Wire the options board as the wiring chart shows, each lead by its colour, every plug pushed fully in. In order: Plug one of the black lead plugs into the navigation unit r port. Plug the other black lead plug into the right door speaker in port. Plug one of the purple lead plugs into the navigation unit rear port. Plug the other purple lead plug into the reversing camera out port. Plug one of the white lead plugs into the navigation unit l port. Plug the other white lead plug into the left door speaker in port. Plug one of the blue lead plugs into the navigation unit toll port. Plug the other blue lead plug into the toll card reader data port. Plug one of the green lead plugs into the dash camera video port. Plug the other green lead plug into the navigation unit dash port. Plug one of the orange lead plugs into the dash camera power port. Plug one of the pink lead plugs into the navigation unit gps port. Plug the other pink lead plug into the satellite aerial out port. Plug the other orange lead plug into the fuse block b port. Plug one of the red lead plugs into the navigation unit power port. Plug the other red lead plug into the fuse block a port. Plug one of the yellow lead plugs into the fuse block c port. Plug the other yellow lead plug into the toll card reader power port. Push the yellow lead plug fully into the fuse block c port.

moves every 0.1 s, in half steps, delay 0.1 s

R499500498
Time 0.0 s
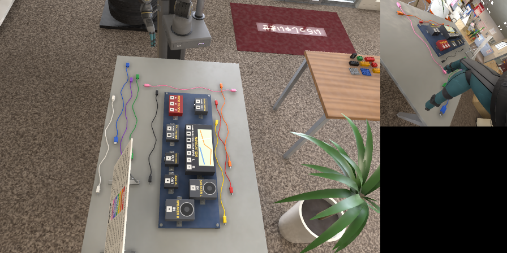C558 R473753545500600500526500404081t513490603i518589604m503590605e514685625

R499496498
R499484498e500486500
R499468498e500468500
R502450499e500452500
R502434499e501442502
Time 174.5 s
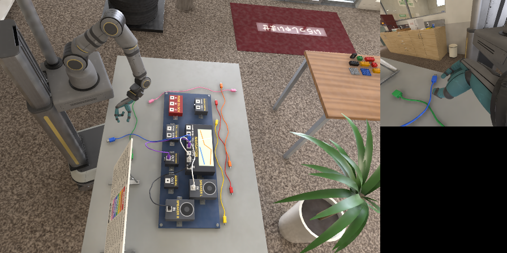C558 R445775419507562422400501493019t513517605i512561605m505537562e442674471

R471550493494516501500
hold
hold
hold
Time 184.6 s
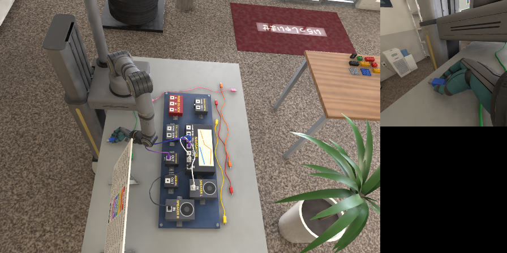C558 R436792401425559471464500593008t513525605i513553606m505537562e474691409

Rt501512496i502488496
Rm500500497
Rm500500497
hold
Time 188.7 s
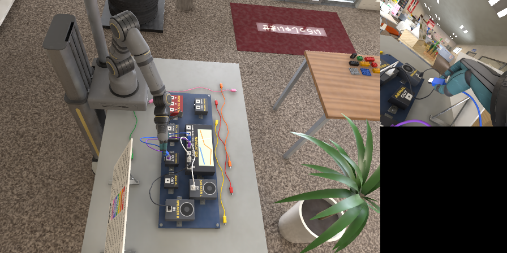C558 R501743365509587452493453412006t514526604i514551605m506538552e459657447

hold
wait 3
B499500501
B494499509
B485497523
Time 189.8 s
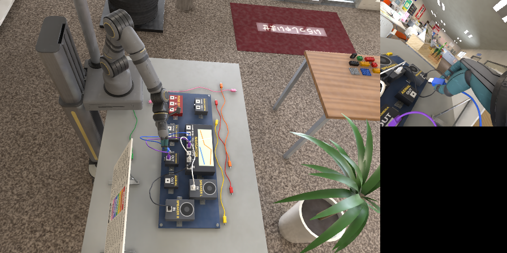C558 R502743370513588453504453412006t514526604i514551605m506538552e451657448

B454490573
B457491568
B462492559
B471494546
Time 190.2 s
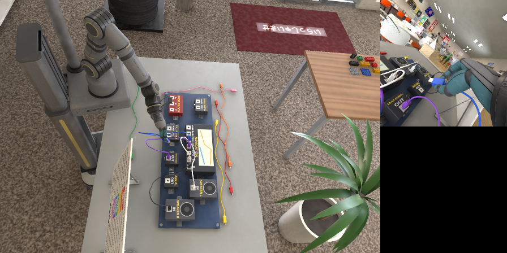C558 R500743380521588457519453414006t514526604i514551605m506538552e435657447

R504500500 B482497529
hold
hold
hold
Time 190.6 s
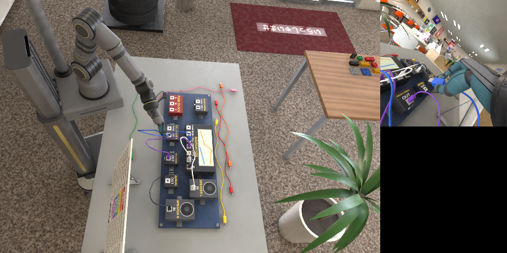C558 R498743386526588459529453417006t514526604i514551605m506538552e428657446

hold
hold
hold
R505508511496490511500
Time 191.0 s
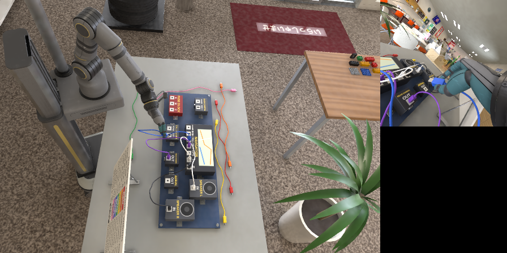C558 R499743386526588459529453417006t514526604i514551605m506538552e428657446

R508516518494478522500
R513526529491464535500
R515532535488456542500
R515536539485452546500
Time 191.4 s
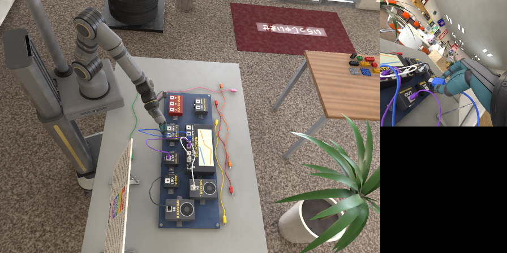C558 R499745388522589459539454420006t514526604i514551605m506538552e428657446

R516538541484448549500
R514540542482448549500
R515538544482446547500
R515540544481446546500
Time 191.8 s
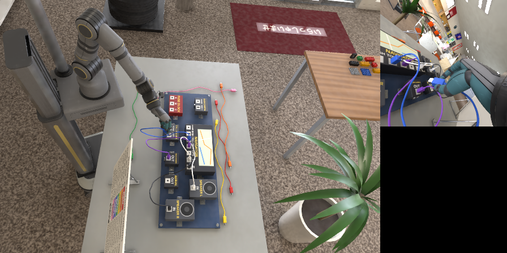C558 R501750394511589456568461437006t514526604i514551605m506538552e430657446

R514538542481444546500
R514538542480444544500
R514538542480444544500
R514540542479444542500
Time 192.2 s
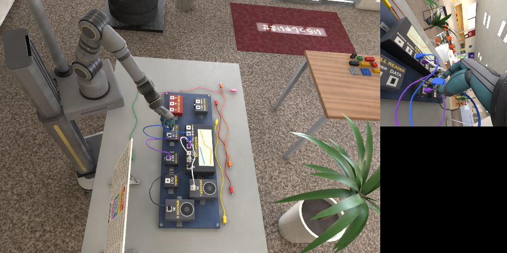C558 R503756400503586449590475463006t514526604i514551605m506538552e433658446

R513542540481446541500
R511552535484454533500
R507562525487464525500
R504568518
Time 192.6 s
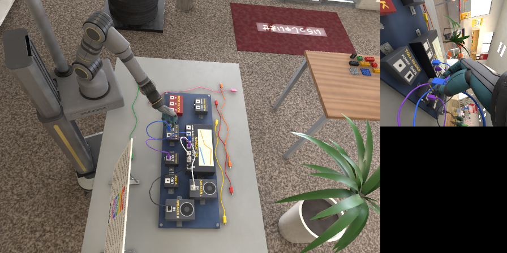C558 R505761405500581442599491488006t514526604i514551605m506538552e436659446

R502566510497488508500
R502548504
R501530502
hold
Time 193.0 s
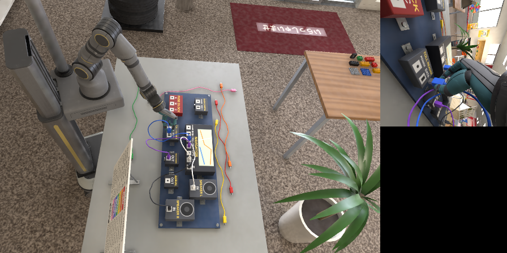C558 R505772408501579439600500501006t514526604i514551605m506538552e443664443

hold
hold
hold
hold
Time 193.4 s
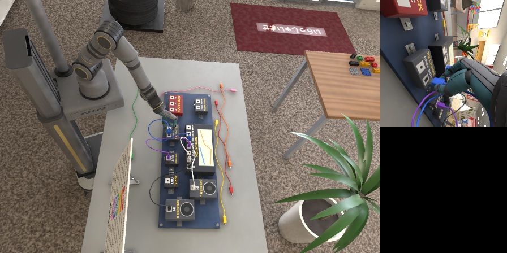C558 R505773408501579439600500501006t514526604i514551605m506538552e445665443

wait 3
R502504499
R504508500502498499500
R504510500
R503508501
R502508499
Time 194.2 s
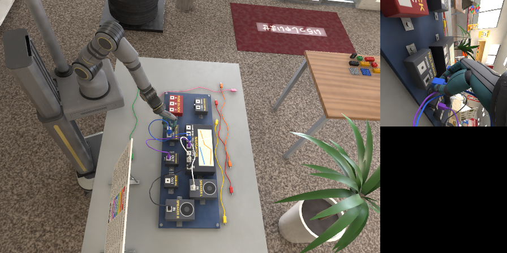C558 R506775408502579439600500502006t514526604i514551605m506538552e445665442

R500508500
R500510500
R500510500e506506489
hold
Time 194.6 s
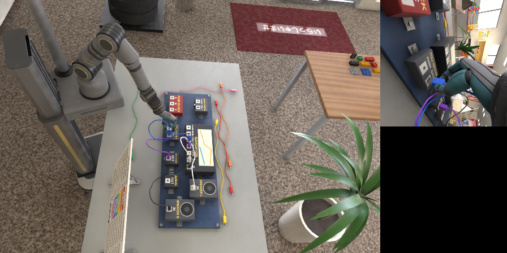C558 R506776408502579439600499502006t514526604i514551605m506538552e446666441

hold
hold
hold
Rt501513496
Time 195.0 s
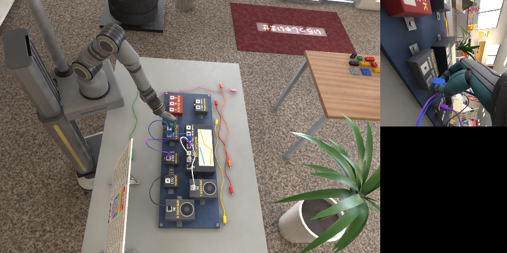C558 R506776408502579439600499502006t514526604i513551605m506538552e447666440

Rt502516495i502486495
Rt502518494i502484494
Rt503521492i503481492
Rt502513496i502488496
Rt502511497i502490497
Rt502513496i502488496
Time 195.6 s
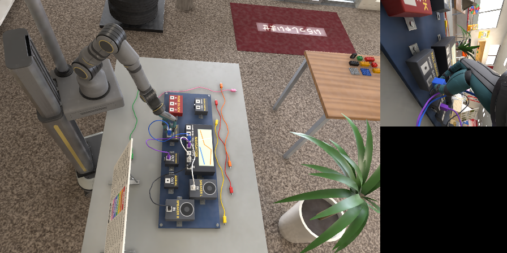C558 R506776408502580439600499502006t514526604i513552605m506538552e447666440

R502506499t502518494i503483494
R502512499t502521492i503480492
R500518500t502524489i504477489
R497520499t503527487i505474487
R496524500t505529486i506471485
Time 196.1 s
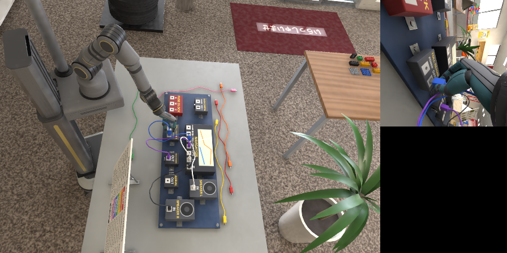C558 R506777408502579439600499502005t513527604i513552605m506538552e447667440

R493522499t505530485i506469483
R493524499t506530485
R495524498
hold
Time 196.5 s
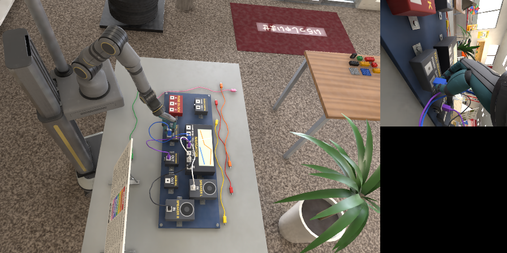C558 R505779408503579439600499502004t512528604i513552605m506538552e449668439

Rt504530485
R497516497
hold
hold
hold
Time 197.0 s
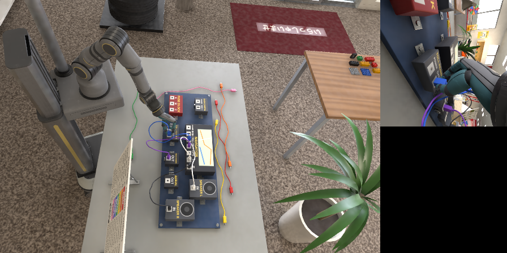C558 R505780408503579439600498502004t511528603i513552605m506538552e450669439

R498508496t503516494i503483493
R499504498t501500500i500499500
Rt500499500i500501500
Rt500498500
Rt500498500i500501500
Rt500497500i500501500
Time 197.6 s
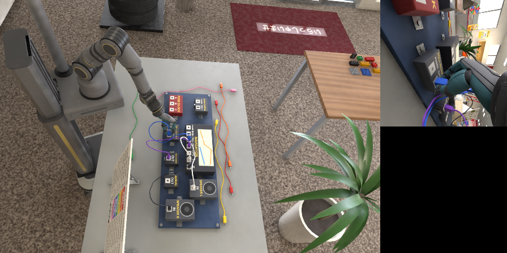C558 R505781408502579439600499502008t511526603i513555605m506538552e450669439

Rt500497500i500502500
Ri500502499
hold
R502496504t501498501i501500500m500499504
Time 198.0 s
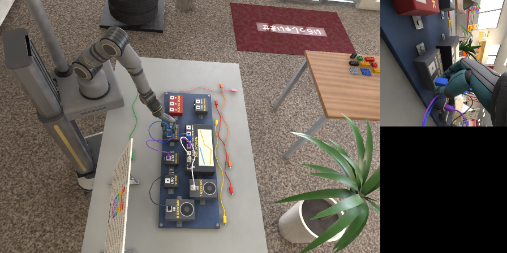C558 R505780408502580439600499502012t511523603i513557605m506538552e450669439

R501480517i500500501m500500505
R500460535501502497500t502499501m500500505
R500442555504506494500m500500505
R503436566509514490500t501497500i500502500m500500503
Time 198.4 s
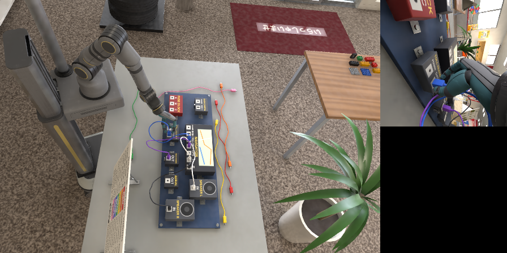C558 R505777410502580440600499502013t512522604i513558606m506537558e448667440

R508442567517526479500t500496500i500504500
R510456561526538471500t500496500m500500502
R509470551532546464500
R510478542533550461500
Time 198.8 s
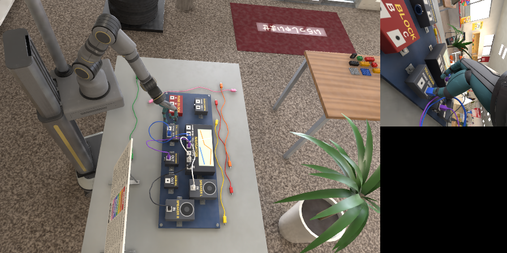C558 R506769420503584446599489488019t512518604i513561606m506537561e442662447

R507482536533552461500
R506486532533552461500m500499501
R504488529533552461500
R501490526534552459500
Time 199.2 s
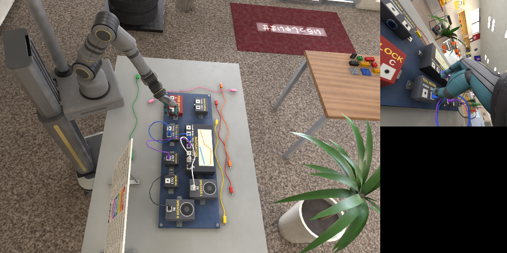C558 R507767426509591460588474460019t512517604i513562606m506537562e441661449

R500490524532554459500
R497490523532554459500
R494492522531554460500
R493492518531554460500
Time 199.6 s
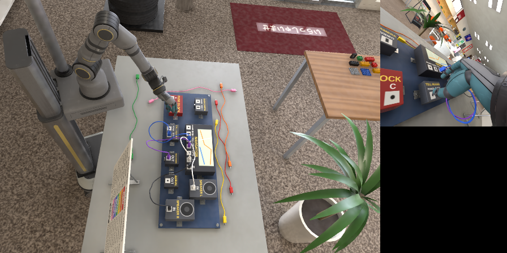C558 R507765430519594472567467433019t512517604i513562606m506536562e441661450

R489494516528556459500e509506500
R489494514528556459500
R486496513526556460500
R483496510526556460500
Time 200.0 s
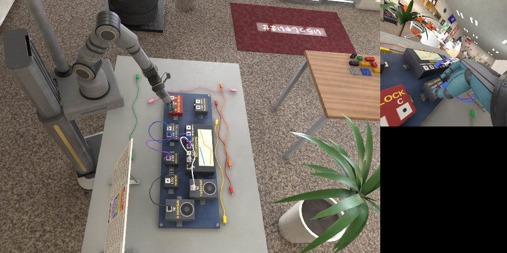C558 R506764433533592479537467413019t512517604i513562606m506536562e442662451

R479498507523558459500
R476500504522558460500
R473502499518560461500
R469504494516560462500
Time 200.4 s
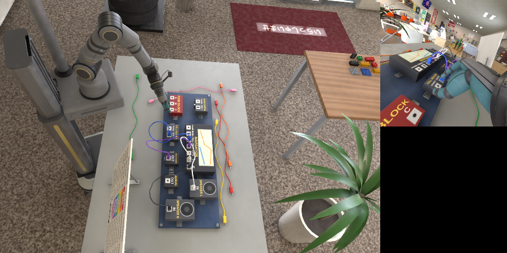C558 R504764434544587479508473404019t512517604i513562606m506536562e444663452

R464506488514562463500
R460508483512564462500
R455510476509566465500
R449512470505566467500
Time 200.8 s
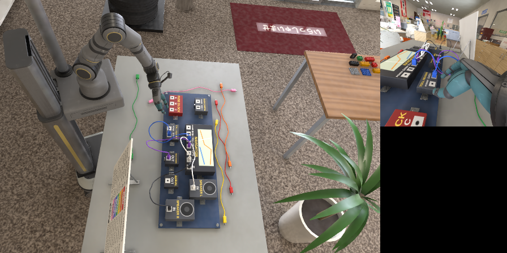C558 R498764432554579469469485406019t512517604i513562606m506536562e447665453

R443514460502568471500
R438518453499568472500
R431520443496570476500
R428522436493572479500
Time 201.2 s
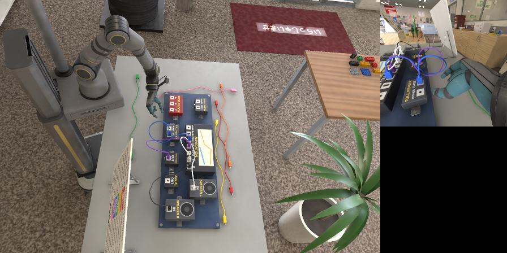C558 R490766426552571452437494423019t512517604i513562606m506536562e450667452

R423524429491572484500e529528467
R419526422490574487500
R415530413489574490500
R415532406490574491500
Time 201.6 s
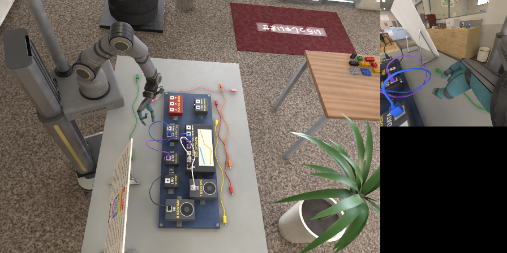C558 R478770415536564432413498451019t512517604i513562606m506536562e454671449

R414536405490572493500
R419540407493568494500
R437550427495552498500
R457556451497534499500
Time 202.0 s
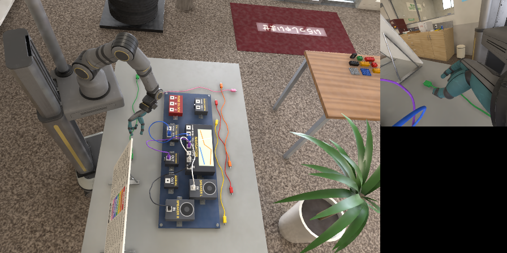C558 R464775400511560420401500486019t512517604i513562606m506536562e458676441

R478546475
hold
hold
R500504500
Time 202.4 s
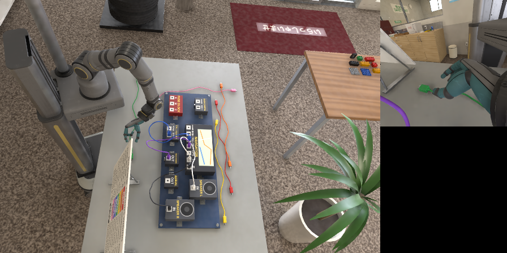C558 R460782396502559419400500497019t512517604i513562606m506536562e461682436

hold
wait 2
R502512475
R502524451
R503536429502498499500
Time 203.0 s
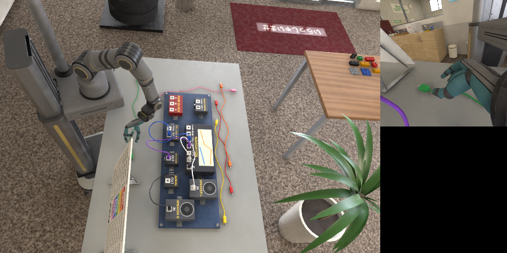C558 R460782396502559419400500497019t512517604i513562606m506536562e462683436

R503544422
R503546433
R502544451
R500530471
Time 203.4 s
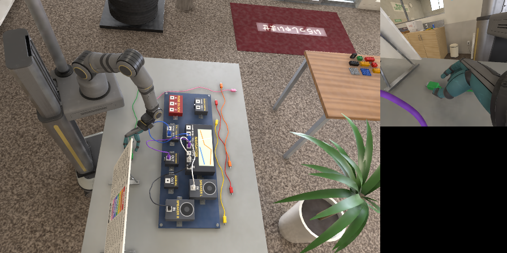C558 R460788385503559420400500496019t512517604i513562606m506536562e463688431

R501518487
hold
Rt500503500i500495500
Rt500505500i500493500
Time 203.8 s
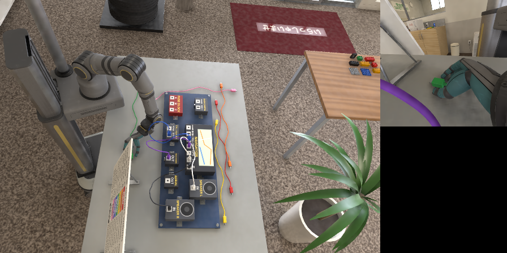C558 R461792381503559420400500496019t513517605i513562606m506536562e464692430

Ri500493500
Rt500505500i500492499
Rt499504500i500492499
Rt499504500i500493500
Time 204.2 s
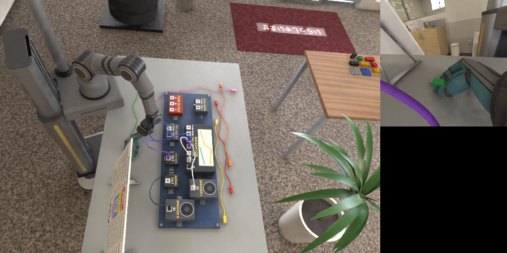C558 R460792381503559420400500496011t513522605i513555606m506536562e464692430

Rt499502500i500496500
Rt500509497i501491496m500500499
Rt501519493i503482491m500500497
Rt502527489i505475487
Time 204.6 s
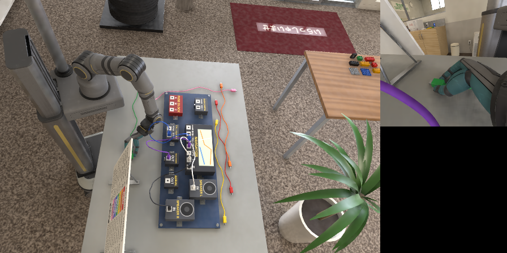C558 R460792381503559420400500496008t513523605i513551606m506536562e464692430

Rt501519493i503483493m500500497
Rt500511497i501491497m500500497
hold
Rm500500497
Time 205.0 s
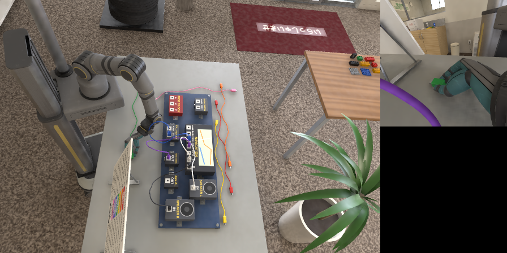C558 R461792381503560420400500496006t514525604i513550605m506536559e464692430

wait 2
R502472499m500500498
R503446503500498500500
R509416511502492504500e463428514
R516404526505482507500m500501498
